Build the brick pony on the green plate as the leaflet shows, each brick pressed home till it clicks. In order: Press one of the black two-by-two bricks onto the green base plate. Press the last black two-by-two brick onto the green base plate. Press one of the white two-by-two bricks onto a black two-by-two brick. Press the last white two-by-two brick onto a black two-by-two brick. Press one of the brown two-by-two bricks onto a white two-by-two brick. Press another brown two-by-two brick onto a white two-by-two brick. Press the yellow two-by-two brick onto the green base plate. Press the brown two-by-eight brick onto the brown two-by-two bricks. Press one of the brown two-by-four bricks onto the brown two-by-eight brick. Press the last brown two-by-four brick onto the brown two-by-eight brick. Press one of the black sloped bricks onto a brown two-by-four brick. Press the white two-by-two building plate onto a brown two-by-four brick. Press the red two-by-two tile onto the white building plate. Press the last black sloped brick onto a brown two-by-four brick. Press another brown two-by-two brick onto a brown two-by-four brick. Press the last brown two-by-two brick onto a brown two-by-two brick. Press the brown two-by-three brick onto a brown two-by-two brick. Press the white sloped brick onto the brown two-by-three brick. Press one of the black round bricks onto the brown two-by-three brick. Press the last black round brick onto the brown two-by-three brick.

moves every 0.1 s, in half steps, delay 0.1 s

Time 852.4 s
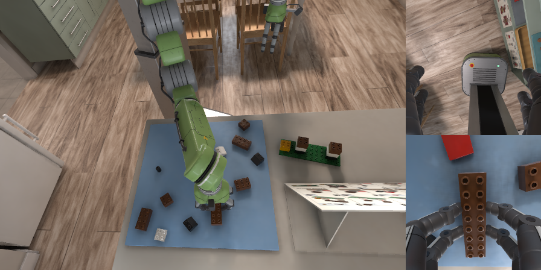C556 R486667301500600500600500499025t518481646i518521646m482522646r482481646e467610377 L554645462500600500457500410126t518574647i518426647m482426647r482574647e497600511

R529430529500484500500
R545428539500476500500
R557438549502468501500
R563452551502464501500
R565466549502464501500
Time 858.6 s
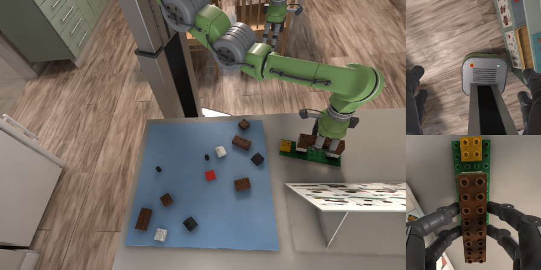C556 R571659341500600501531499595030t519478645i518524646m482524646r482478646e507595385 L554645462500600500457500410126t518574647i518426647m482426647r482574647e497600512

Rt500497500r500498500
Rt500499500m500501500
Rt500499500m500501500r500497500
Rt500498501i500501500r500496500
Ri500501500m500501500
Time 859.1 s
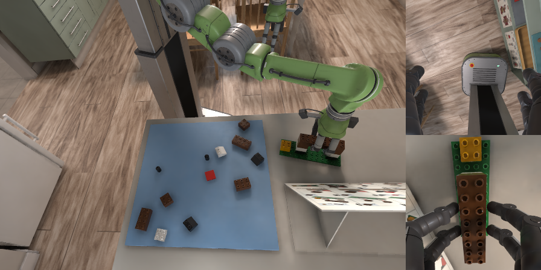C556 R571659341500600501531499595036t519475646i518526646m482526646r482475646e507595385 L554645463500600500457500410126t518574647i518426647m482426647r482574647e497600512

hold
Rt500499500i500501500
Rm500501500
R498496501
R498488501
R498476501
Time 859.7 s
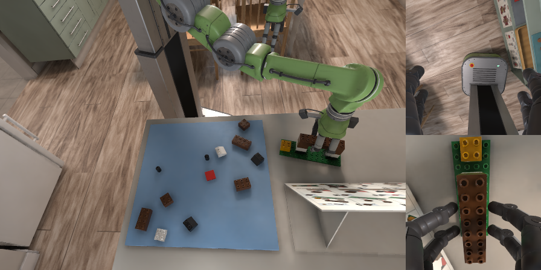C556 R571658341500600501531499595039t519472646i518528646m482528646r482472646e507595385 L554645463500600500457500410126t518574647i518426647m482426647r482574647e497600512

R498462501
R494452500500502500500
R477456492500506500500
R457466484500510500500
R432478475500516500500
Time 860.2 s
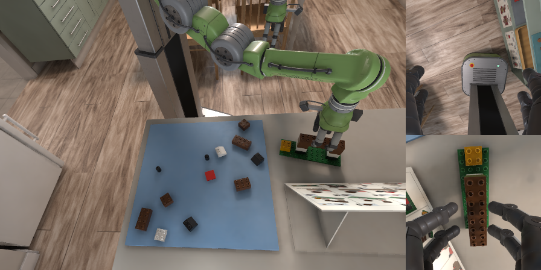C556 R566648339501600500535499594039t519472646i518528646m482528646r482472646e504596385 L554645463500600500457500410126t518574647i518426647m482426647r482574647e497600512

R413486468500522500500
R400494464501526502500
R396498463501526502500
R396500465499528502500
R394502464499530502500
